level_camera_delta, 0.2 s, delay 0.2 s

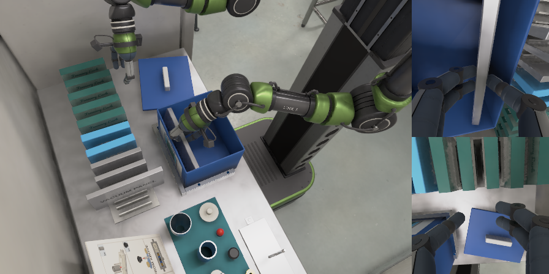R -175 775 595, -16 98 -7, -43 0 90, 42, tips 0 -30 146, 12 29 147, -12 29 147. L 8 837 420, -27 96 2, -88 -24 -41, 10, tips 0 15 145, 12 -12 146, -12 -13 146. Base. Camera 1823, 8 89 45, 100 -9 0

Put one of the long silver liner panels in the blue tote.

R500500500500500500501t500500500i500501500m500501500 L500503501500500500499t500501500i500499500m500499500 B500500500
